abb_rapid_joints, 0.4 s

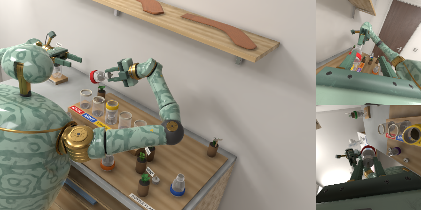R joints 121 61 -80 106 -52 72 28, 473 -134 304, 1 90 -43, -3 -43 -90, 30. L joints 99 51 -61 122 -49 33 -38, 432 19 334, 0 -100 -1, -100 0 9, 68. Torso joints 208. Base. Camera -591 -710 929, 81 26 -52, 38 -91 15
T_ROB_R: MoveAbsJ [121.4,61.4,-79.6,106.4,-52.3,72.1,27.8], vmax, fine, tool0;
T_ROB_R: g_MoveTo 30.1;
T_ROB_L: MoveAbsJ [98.8,51.3,-60.6,122.4,-48.8,33.4,-38.4], vmax, fine, tool0;
T_ROB_L: g_MoveTo 67.9;
Set_torso [207.6];
Set_base [0.0,0.0,0.0];

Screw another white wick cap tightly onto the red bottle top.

T_ROB_R: MoveAbsJ [103.6,65.4,-65.0,118.7,-34.6,49.0,-14.0], vmax, fine, tool0;
T_ROB_R: g_MoveTo 24.6;
T_ROB_L: MoveAbsJ [98.8,51.4,-60.6,122.4,-48.8,33.4,-38.5], vmax, fine, tool0;
Set_base [0.0,-0.1,0.0];
